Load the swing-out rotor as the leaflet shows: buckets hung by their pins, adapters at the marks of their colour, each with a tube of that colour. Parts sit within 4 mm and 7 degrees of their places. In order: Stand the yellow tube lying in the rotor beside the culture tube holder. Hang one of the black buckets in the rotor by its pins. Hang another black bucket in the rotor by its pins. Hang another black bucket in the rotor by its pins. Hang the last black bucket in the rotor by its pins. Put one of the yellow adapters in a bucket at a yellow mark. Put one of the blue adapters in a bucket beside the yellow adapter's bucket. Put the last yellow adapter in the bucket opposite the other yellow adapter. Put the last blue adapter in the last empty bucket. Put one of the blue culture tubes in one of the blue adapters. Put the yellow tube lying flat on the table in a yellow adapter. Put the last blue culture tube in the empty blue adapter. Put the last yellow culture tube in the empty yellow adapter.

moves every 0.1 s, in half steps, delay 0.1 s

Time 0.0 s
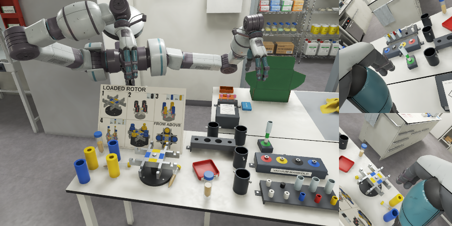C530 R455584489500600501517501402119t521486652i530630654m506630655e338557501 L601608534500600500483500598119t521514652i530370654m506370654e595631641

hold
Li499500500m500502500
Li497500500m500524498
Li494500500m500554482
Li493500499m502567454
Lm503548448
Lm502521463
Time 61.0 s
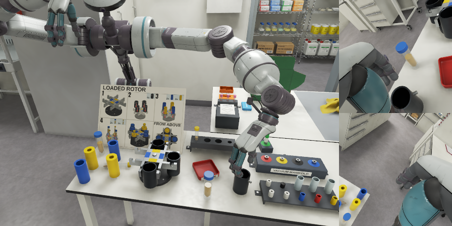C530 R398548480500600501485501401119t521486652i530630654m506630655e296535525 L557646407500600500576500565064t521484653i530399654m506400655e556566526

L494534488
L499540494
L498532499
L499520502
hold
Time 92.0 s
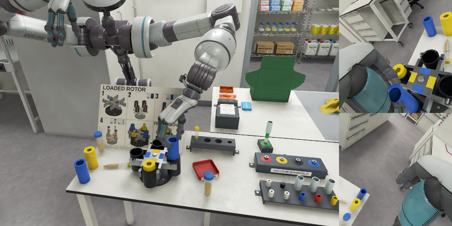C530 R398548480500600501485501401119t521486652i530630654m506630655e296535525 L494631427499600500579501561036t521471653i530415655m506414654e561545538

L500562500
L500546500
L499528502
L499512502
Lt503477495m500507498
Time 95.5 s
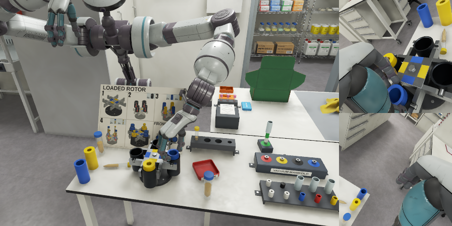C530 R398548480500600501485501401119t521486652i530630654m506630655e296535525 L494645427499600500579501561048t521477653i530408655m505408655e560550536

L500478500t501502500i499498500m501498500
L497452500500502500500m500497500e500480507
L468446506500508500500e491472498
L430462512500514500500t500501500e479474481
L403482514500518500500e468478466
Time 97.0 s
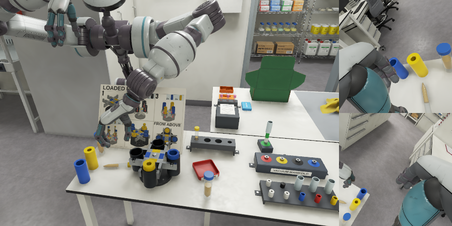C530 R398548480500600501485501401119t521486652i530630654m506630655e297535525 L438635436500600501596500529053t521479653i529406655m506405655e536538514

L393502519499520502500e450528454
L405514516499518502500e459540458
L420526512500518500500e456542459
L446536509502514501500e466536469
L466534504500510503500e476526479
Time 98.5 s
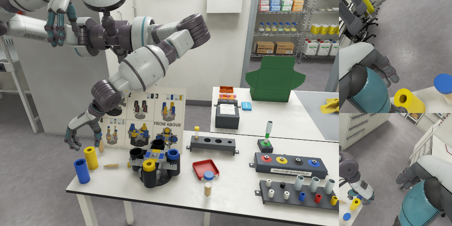C530 R398548480500600501485501401119t521486652i530630654m506630655e296535525 L408646442500600501600500507053t521479653i529406655m506405655e520549500

L500528500
L500518500
hold
hold
Lt500497500i500503500m500502500
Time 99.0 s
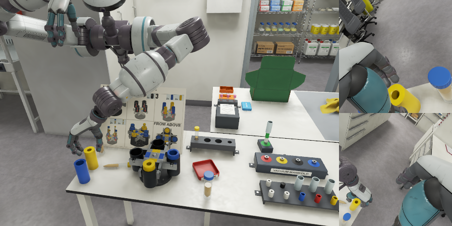C530 R398548480500600501485501401119t521486652i530630654m506630655e296535525 L409652443500600501600500507053t521479653i529406655m506405655e519552499

Lt500494500i500507500m500506500
Lt500491500i500510500m500509500
Lt500489500m500511500
Lt500491500i500507500m500506500
Lt500502499i500502499
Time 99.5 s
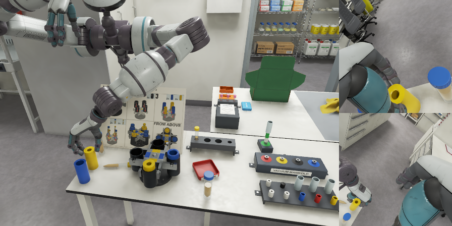C530 R398548480500600501485501401119t521486652i530630654m506630655e296535525 L409651443500600501600500507038t522472654i529413655m506414655e519552499

Lt500493498i500509498m500503499
Lt501484496i500513497m500505498
Lt502476494i500516496m500506497
L500500500
Lt502477495m500506498
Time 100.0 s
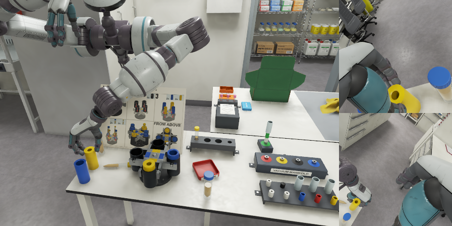C530 R398548480500600501485501401119t521486652i530630654m506630655e296535525 L409652443500600501600500507036t521472653i530416655m506416654e519552499

hold
hold
hold
hold
hold
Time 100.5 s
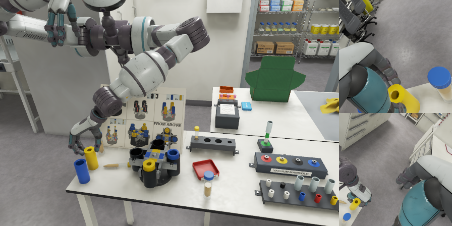C530 R398548480500600501485501401119t521486652i530630654m506630655e296535525 L409652443500600501600500507035t521471653i530416655m505416654e519552499

L500472500
L503440500
L508406499499498502500
L518394503500494500500
L525388504500492500500
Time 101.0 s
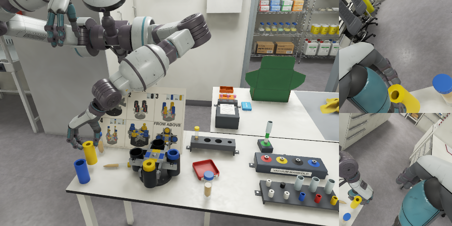C530 R398548479500600501485501401119t521486652i530630654m506630655e296535525 L409641442500600501600500507035t521471653i530415655m505416654e521547501

L536392502500492500500
L558408504500490500500e545456547
L578428507501490498500
L597456508501490498500
L608480510502490501500
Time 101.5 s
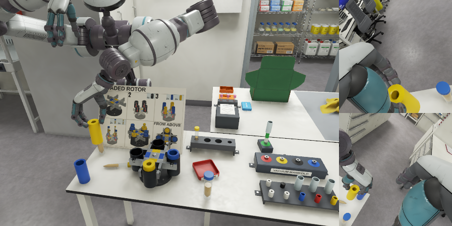C530 R398548480500600501485501401119t521486652i530630654m506630655e296535525 L421617443500600500599500515035t521471653i530415655m505416654e532535513

L614496509500490500500
L617500509501492498500
L614500509501492498500
L611500509501492498500
L613500511501492498500
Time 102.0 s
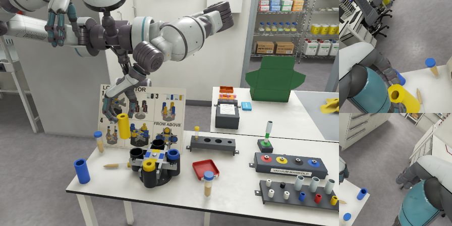C530 R398548480500600501485501401119t521486652i530630654m506630655e296535525 L450614446500600500597500523035t521471653i530416655m505416654e552540529

L611502509501490498500
L600512508501490498500
L584526509501492498500t503478495i499516496m501507498
L556532505
L532532501500496497500
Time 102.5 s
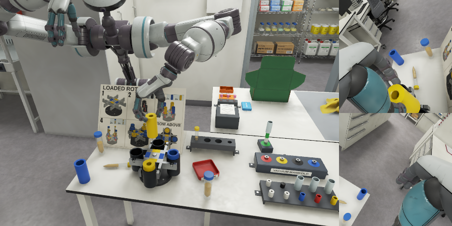C530 R398548480500600501485501401119t521486652i530630654m506630655e296535525 L476617448500600500595500531035t521471653i530416655m505416654e565549544

L511520499
L503506500
hold
hold
hold
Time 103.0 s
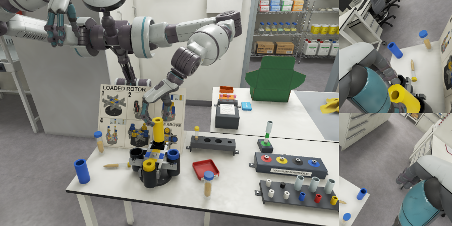C530 R398548480500600501485501401119t521486652i530630654m506630655e296535525 L480621448501600500594499533035t522471653i530415655m506416654e567551546

L500500500
hold
hold
hold
hold
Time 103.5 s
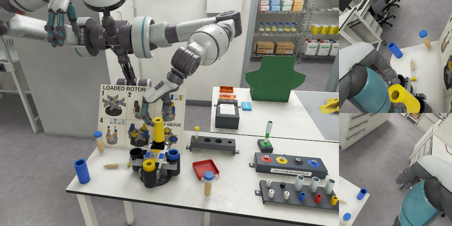C530 R398548480500600501485501401119t521486652i530630654m506630655e296535525 L480621448501600500594499533035t522471653i530415655m506416654e567551546

hold
hold
hold
hold
L500500500
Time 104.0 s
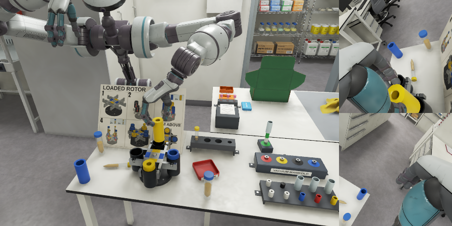C530 R398548480500600501485501401119t521486652i530630654m506630655e296535525 L480621448501600500594499533035t522471653i530415655m506416654e567551546

L496510499502500501500
L493520500502500504500
L494524498
L498524499502500501500
L500528500
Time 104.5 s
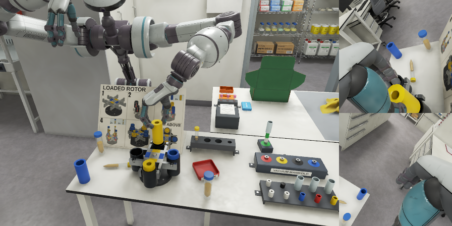C530 R398548480500600501485501401119t521486652i530630654m506630655e296535525 L479625448499600501595500533035t522471653i530415655m506416654e567552545

L500532500
L500544500
L502558501
L502566501
L502562501
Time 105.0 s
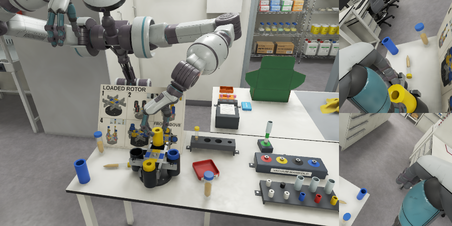C530 R398548480500600501485501401119t521486652i530630654m506630655e296535525 L479635448499600502595500533035t522471653i530415655m506416654e566554543

L500546500
L499528502
L499510502
L500504503
hold
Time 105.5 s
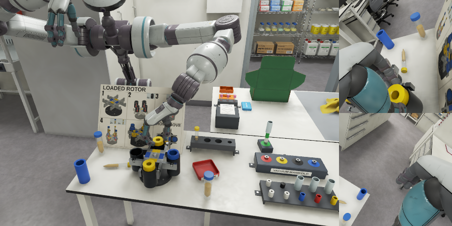C530 R398548480500600501485501401119t521486652i530630654m506630655e296535525 L479645449499600502594500533035t522471653i530415655m506416654e565557541

hold
hold
hold
hold
hold
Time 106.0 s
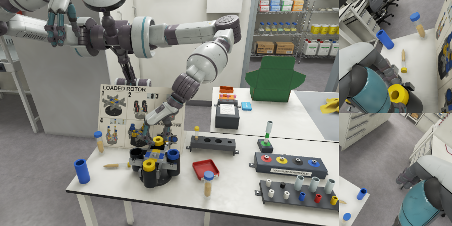C530 R398548480500600501485501401119t521486652i530630654m506630655e296535525 L479645449499600502594500533035t522471653i530415655m506416654e565557541

R502524484500498500500t500501501i500499501m500498500e489490511 Lt501483497i500512497m500505499
R504550468500496500500t500505501i500495501m500495500e483478522 L501500498t500494499i500504499m500502499
R504574455500492500500t500508501i500492501m500492500e479480524 L501478498t500501500i500499500m500499500
R506586446500490500500t500511501i500491500m500490500e484506508 L503448500
R505594441498490499500t500512501i500495499m500489500e490538490 L507416500i500499500m500499500
